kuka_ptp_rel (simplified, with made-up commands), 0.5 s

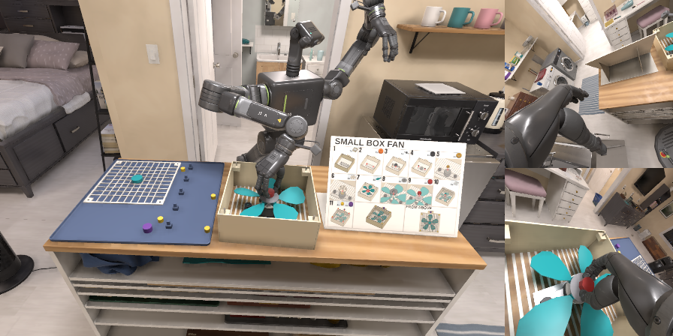R joints 119 46 -118 96 75 -99 121, 520 -341 97, 1 -1 -100, 24 -97 1, 22, tips 16 28 124, 24 64 125, 7 66 125, -10 42 56, -22 41 51. L joints 17 136 47 105 133 -92 43, 262 239 442, 0 0 -100, -100 0 0, 96, tips 15 12 123, 21 -106 124, 4 -106 125, -13 -107 122, -28 -104 102. Torso joints 273. Base. Camera 1130 -682 640, -76 34 -55, 39 92 3

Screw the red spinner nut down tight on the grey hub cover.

R: PTP_REL {A1 0.89, A2 0.03, A3 0.77, A4 -0.95, A5 1.32, A6 -1.07, A7 -1.83}
R: GRIP(29.0)
R: SET_thumb({thumb_x -6.0, thumb_y -21.5, thumb_z 5.8})
R: SET_index({index_x 1.7, index_y 10.9, index_z 2.2})
R: SET_middle({middle_x 0.9, middle_y 14.2, middle_z 4.3})
